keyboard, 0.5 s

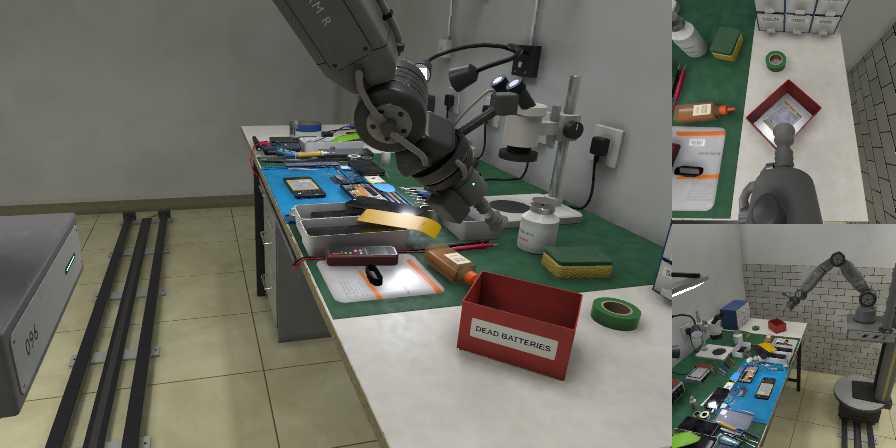R 197 210 568, 70 69 18, 42 -20 -89, 40. Base. Camera 378, 1 35 93, 100 -3 0

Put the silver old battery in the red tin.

esc
